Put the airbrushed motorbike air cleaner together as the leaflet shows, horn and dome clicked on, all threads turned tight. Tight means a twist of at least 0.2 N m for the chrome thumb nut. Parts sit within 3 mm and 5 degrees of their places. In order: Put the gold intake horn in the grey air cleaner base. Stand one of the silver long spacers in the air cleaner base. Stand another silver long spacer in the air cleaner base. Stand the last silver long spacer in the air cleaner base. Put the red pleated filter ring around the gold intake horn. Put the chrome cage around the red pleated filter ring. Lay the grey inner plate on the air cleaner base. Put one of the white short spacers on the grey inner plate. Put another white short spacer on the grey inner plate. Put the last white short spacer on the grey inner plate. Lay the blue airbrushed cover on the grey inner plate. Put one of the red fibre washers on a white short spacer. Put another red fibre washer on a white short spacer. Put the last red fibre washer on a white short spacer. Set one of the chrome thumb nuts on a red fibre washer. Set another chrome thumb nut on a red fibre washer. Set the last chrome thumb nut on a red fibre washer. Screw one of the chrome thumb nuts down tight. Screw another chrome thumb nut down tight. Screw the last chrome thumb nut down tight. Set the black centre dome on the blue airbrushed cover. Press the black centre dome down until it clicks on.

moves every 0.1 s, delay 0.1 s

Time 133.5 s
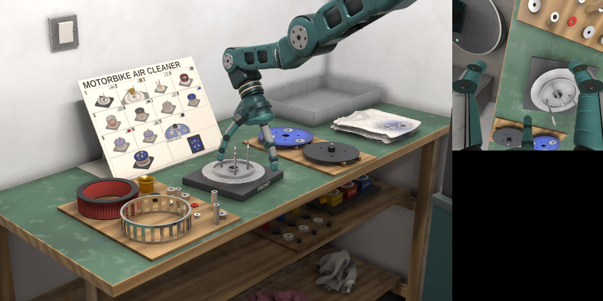C520 R517652647500600500446500584148t500416653i573542653m427542653e547569616

hold
R500500500500498500500t500506500i495497500m505497500
R499499501501495499500t500512500i490494500m510494500
R498497502503490498500t500511500i490494500m510494500
R498496503504485496500t500509500i491495500m509495500
R497495503504479495500t500506500i491495500m509495500
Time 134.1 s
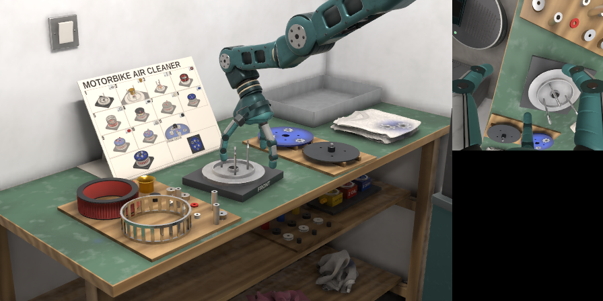C520 R517651648502600503438499578128t500427653i563536653m437536653e546569615

R495493505504474495500t500505500i491495500m509495500
R494492505503472495500t500505500i491495500m509495500
R494491504502472495500t500507500i491495500m509495500
R494491504501472495500t500508500i491495500m509495500
R495492503500472494500t500508500i490494500m510494500
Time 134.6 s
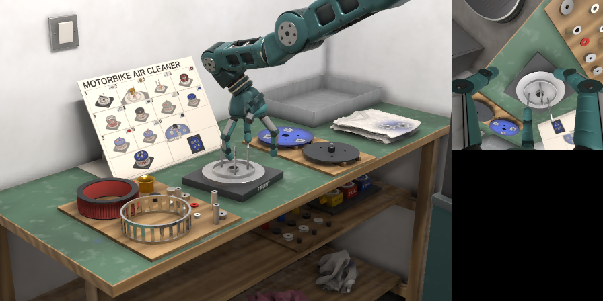C520 R514647651507599510409502542101t500437653i550529653m450529653e540566611

R496492503498471494500t500508500i490494500m510494500
R497493501496471495500t500508500i490494500m510494500
R500495500495472496500t500508500i496497500m504497500
R502496499493473497500t500508500i495497500m505497500
R504497498492473498500t500511500
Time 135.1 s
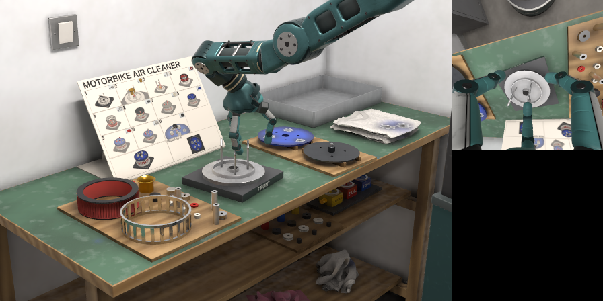C520 R513644651511599509401511492074t500450653i537522653m463522653e539571606

R507499496492473499500t500505499i492495498m508495498
R511501493492473501500t500519495i475485490m525485490
R513500490493473503500t500504500i500500499m500500499
R514498488495475505500i507504502m494504502
R513497487497477506500
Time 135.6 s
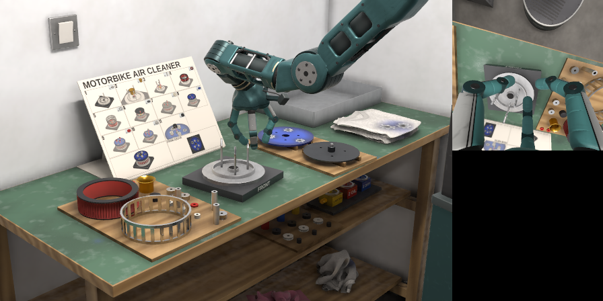C520 R517643648507600500416506446044t500465651i524514649m476514649e548584598

R510496489499482505500
R506497493501488504500t500499500
R502498496501494503500
R500500498500497501500
hold
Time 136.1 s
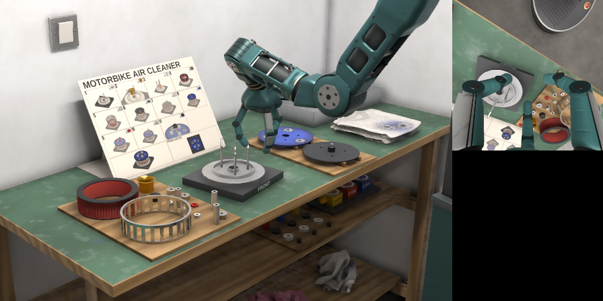C520 R521642644500600500431500428061t500461653i534520652m467519652e559595590

R500500500
hold
hold
hold
B501500501
B507500504
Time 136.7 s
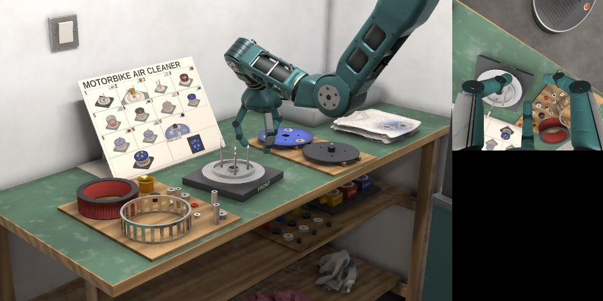C520 R521642644500600500431500428061t500461653i534520652m467519652e559595590

B519500511
B533501520
R497502503 B545501528
B554502532
B561502535
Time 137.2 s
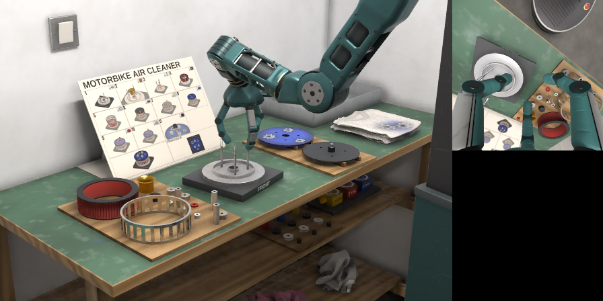C520 R507642650500600500436500424061t500461653i534520652m467519652e550595597

B566502539
B568502540
B566502540
B562502537
B555502533
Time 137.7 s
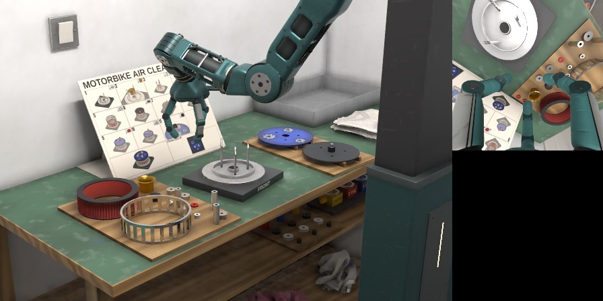C520 R476642662500600500446500416061t500461653i534520652m467519652e524595616

B546501527
B534501520
B522501512
hold
hold
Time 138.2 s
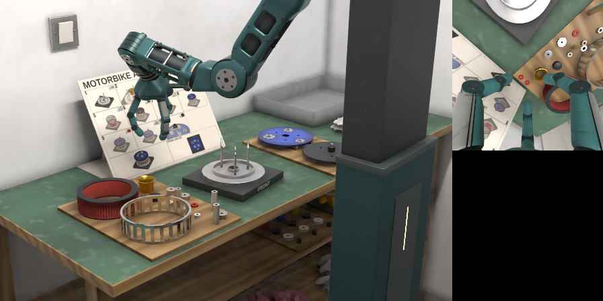C520 R453642668501600499454500411061t500461653i534520652m467519652e505595626

hold
hold
hold
hold
R499501501
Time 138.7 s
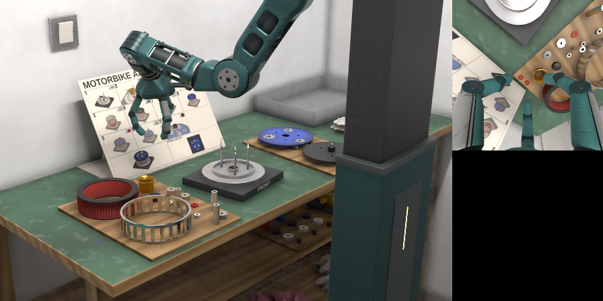C520 R454642668500600500453500412061t500461653i534520652m467519652e505595626

hold
hold
R499503497500499500500 B500500500
R496509494500498500500
R493518489500497500500
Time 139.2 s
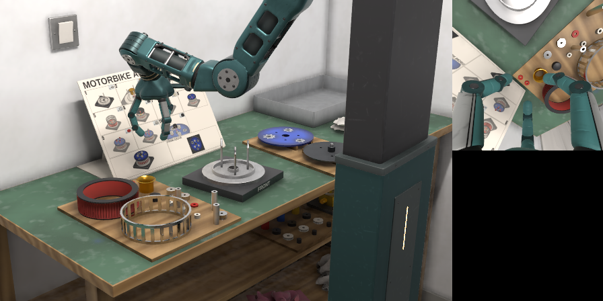C520 R454643667500600500454500411061t500461653i534520652m467519652e505595626

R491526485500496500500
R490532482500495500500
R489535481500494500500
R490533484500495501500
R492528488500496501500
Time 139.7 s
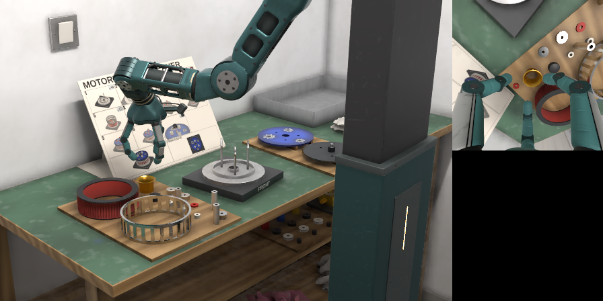C520 R449658659501600500462500408062t500461653i534520652m466519652e504595623

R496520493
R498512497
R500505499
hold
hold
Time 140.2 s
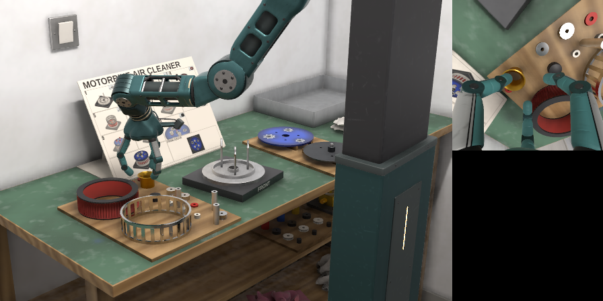C520 R447665656500600500464500407062t500461653i534520652m466519652e502594621

hold
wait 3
R500498502500499500500
R500496503500497500500
R500495507500494500500
R500497511501492500500
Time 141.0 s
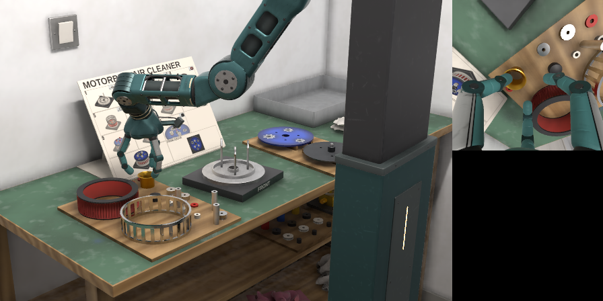C520 R447664657500600500467500406062t500461653i534520652m466519652e503594621

R500500514501490500500
R501503514500489500500
R501503512500491500500
R500503508500494500500
hold
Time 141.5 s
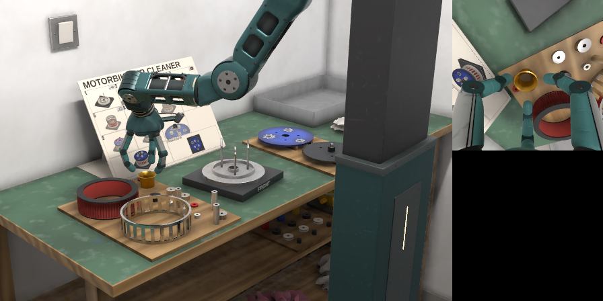C520 R447665664500600500482500402062t500461653i534520652m466519652e505595623

hold
hold
hold
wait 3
R500504500
R500508500
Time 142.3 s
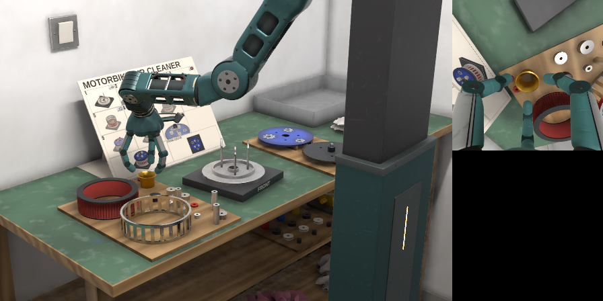C520 R447665664500600500484500401062t500461653i534520652m466519652e505595624

R500514500
R500519501
R501519501
R500516500
R500511500
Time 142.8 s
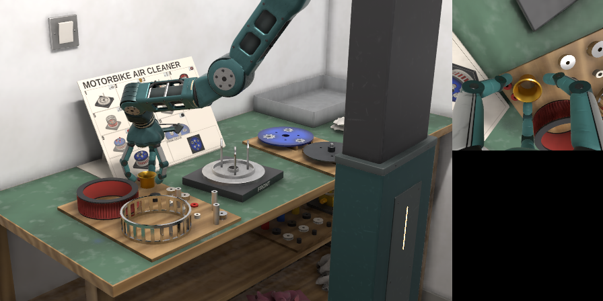C520 R447673664500600500484500401062t500461653i534520652m466519652e503594625

R500506500
R500502500
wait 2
Rt500503500i498499500m502499500
Rt500505500i496498500m504498500
Rt500505500
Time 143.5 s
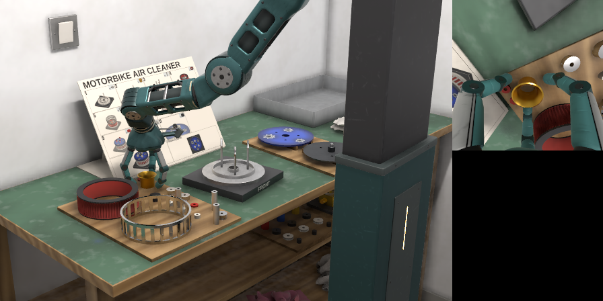C520 R447675664500600500484500401061t500461653i534520652m467519652e501593625

Rt500505500i496498500m504498500
Rt500505500i496498500m504498500
Rt500505500i496498500m504498500
Rt500505500i496498500m504498500
Rt500505500i496498500m504498500
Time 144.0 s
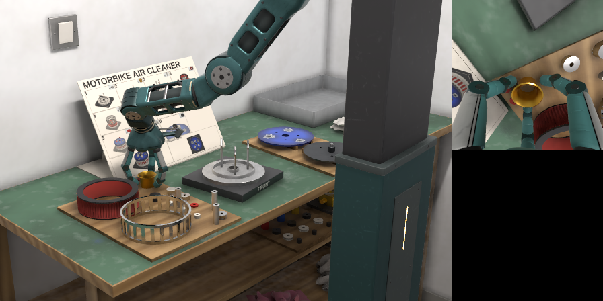C520 R447675664500600500484500401046t500470653i528516652m472516652e501593625

Rt500505500i496498500m504498500
Rt500505500i496498500m504498500
Rt500501500i496498500m504497500
Rt500499500i496497500m501500500
Rt500504498i496498498m504498498
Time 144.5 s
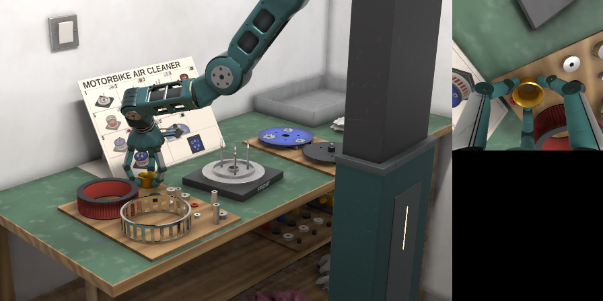C520 R447675664500600500484500401036t500475653i524514653m477514653e501593625

Rt500508497i493496496m508495496
Rt500511497i489494495m512493495
R500498500t500509497
R501495500
R506488501
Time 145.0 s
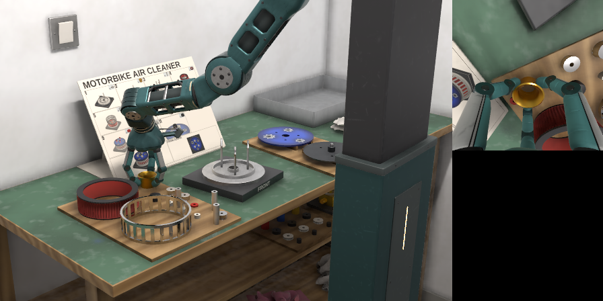C520 R447675664500600500484500401033t500477652i522513652m477513652e501593625

R512481503
R522474505
R530469506
R538468506
R541468508
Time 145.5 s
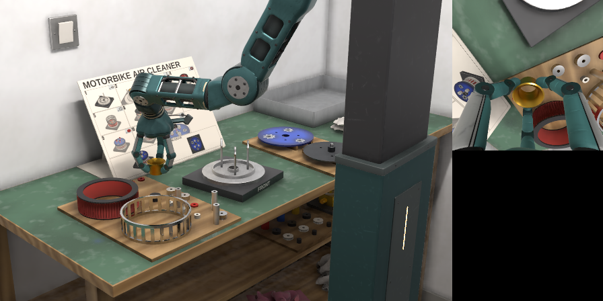C520 R455665666500600500484500401033t500477652i522513652m477513652e513599622

R543470509
R544471509
R546474508
R547476509
R547482510i489495496m512495496
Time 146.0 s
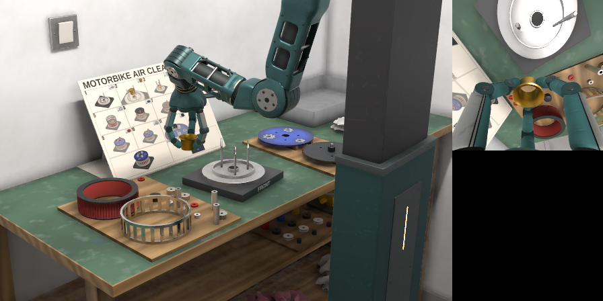C520 R477649670500600500484500401033t500477652i522513652m477513652e530605618

R547489511i489495496m512495496
R544496510i489495496m512495496
R538500507i489495496m512495495
R527503504i489495496m512495495
R518503502i489495496m512495495
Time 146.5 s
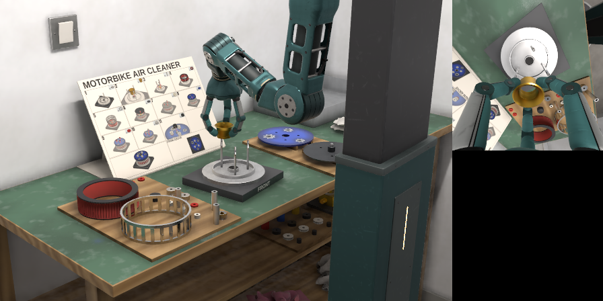C520 R500644675500600500484500401033t500477652i522513652m477513652e541607612

R508502501i489495496m512495495
Ri489495496m512495495
R500500500i489495495m512495495
Ri489495495m512496495
Ri489496496m512496495
Ri489496496m512496495
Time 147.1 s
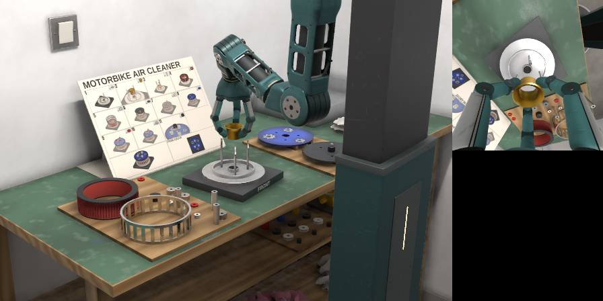C520 R505645675500600500484500401033t500477652i522513652m478513652e544607610

Ri489496496m512496495
Ri489496496m512496495
Ri489496496m512496495
Ri489496496m512496495
Ri489496496m512496495
R500502501i489496496m513496495
R500505502i489496496m513496495
R499511502i489496496m513496495
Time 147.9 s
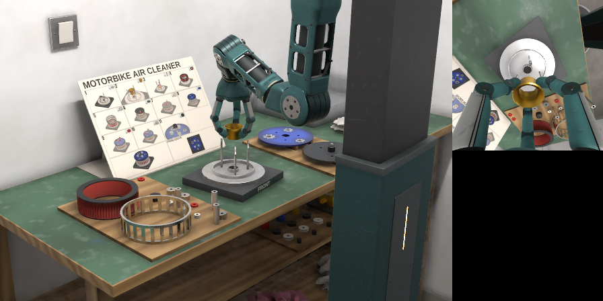C520 R505646675500600500484500401033t500477652i522513652m478513652e544607610

R499517502i489496496m513496495
R500524501i489496496m513496495
R500527500i489496496m513496496
R500529499i489496496m513497496
R500529500i489496496m513497495
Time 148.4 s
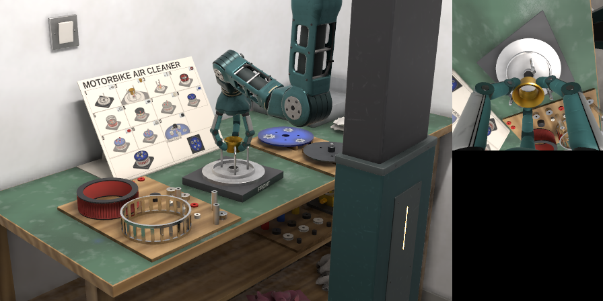C520 R505656676500600500484500401033t500477652i522513652m477513652e545607609

R500525500i489496496m513496495
R500520500i489496496m513497495
R500515500i488496496m513497495
R500511500i488496496m513497495
R500507500i488496496m513497495
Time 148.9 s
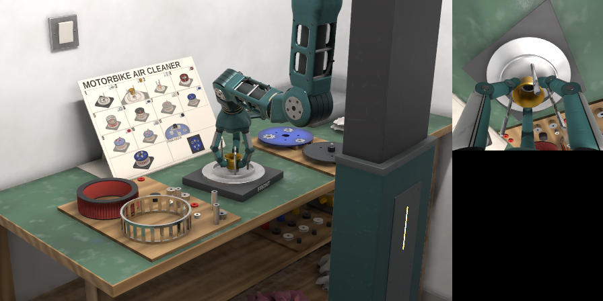C520 R505667676500600500484500401033t500477652i522513652m478513652e545607609

R500505500i488496495m513497495
R500503500i488496495m513497495
Ri488496495m513497495
Ri489497496m513497495
Ri489497496m513497495
Rt500512495i484494494m518495493
Rt500525487i470486483m532487482
Rt500536476i457478466m544479465
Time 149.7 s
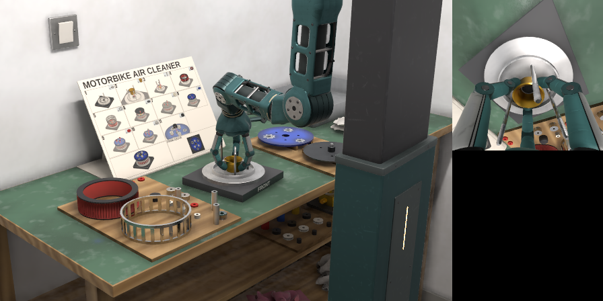C520 R505669676500600500484500401033t500477652i522513652m478513652e545607609

Rt500537474i456477463m545478462
Ri456477463m545478462
R500502500t500536475i456477463m545478462
R500504500t500536476i456477463m545478462
R500506500i456477463m545478462
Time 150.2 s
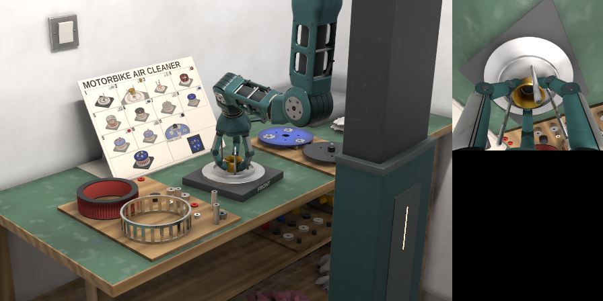C520 R505669676500600500484500401030t500479651i521512651m479512651e545607609

R500509500i456477463m545478463
R500512500i456477464m545478463
R500515500
R500516501
R500516501
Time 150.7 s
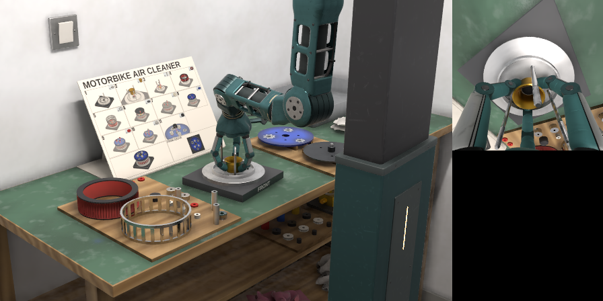C520 R505670676500600501484501401030t500479651i521512651m479512651e545607609

R500516500
hold
R500516500
hold
Rt500533479i459476468m541476467
R500513500t500528484i464479475m536479475
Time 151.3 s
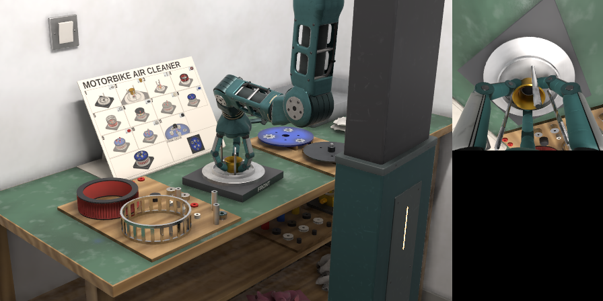C520 R505670676500600501484501401030t500479651i521512651m479512651e545607609

R500510500t500523488i470483482m530483482
R500507501t500518492i477487488m523486488
R500504500t500511496i484491493m516491493
R500501500t500507498i490494496m510494496
R500499501t500505499i492496498m508495498
